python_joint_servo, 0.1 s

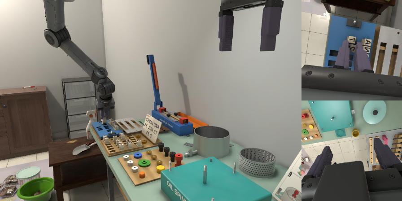R joints -27 118 4 127 -55 5 137, 339 -412 460, 0 0 -100, 0 -100 0, 94. L joints -6 48 -44 84 -22 -66 -20, 237 462 85, 0 50 -87, 100 0 0, 16. Torso joints 733. Base. Camera -26 -740 455, 41 88 -23, 90 -43 -2
right.servo_j([-0.473, 2.062, 0.068, 2.218, -0.956, 0.093, 2.384])
right.gripper.move(0.094)
left.servo_j([-0.112, 0.842, -0.775, 1.470, -0.382, -1.150, -0.353])
left.gripper.move(0.016)
torso.move(0.733)
base.move(0.000, 0.000, 0.000)

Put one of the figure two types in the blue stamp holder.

right.servo_j([-0.474, 2.062, 0.069, 2.218, -0.956, 0.093, 2.384])
left.servo_j([-0.089, 0.829, -0.811, 1.423, -0.348, -1.124, -0.369])
left.gripper.move(0.010)
